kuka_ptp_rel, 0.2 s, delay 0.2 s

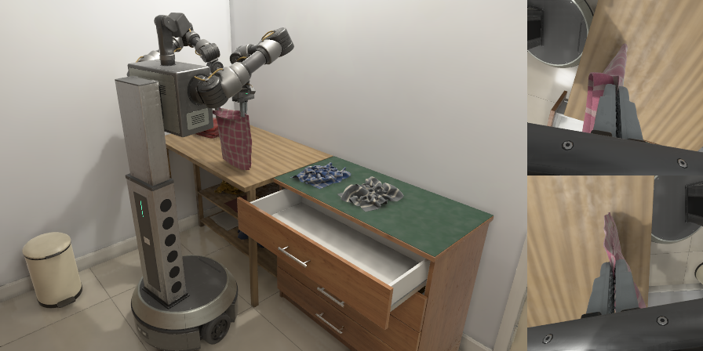R joints 117 14 -105 126 -68 17 111, 400 -97 1097, 0 0 -100, -100 0 0, 4. L joints 118 15 -106 126 -67 17 111, 400 97 1098, 0 0 -100, 100 0 0, 2. Torso joints 806. Base. Camera -1018 -1521 1670, 67 61 -41, 67 -74 -2

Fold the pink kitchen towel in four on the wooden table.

R: PTP_REL {A1 -1.91, A2 -0.40, A3 -1.72, A4 -4.06, A5 -0.16, A6 -1.67, A7 -3.98}
R: GRIP(2.5)
L: PTP_REL {A1 -1.94, A2 -0.19, A3 -1.70, A4 -4.09, A5 -0.15, A6 -1.22, A7 -4.23}
L: GRIP(3.0)
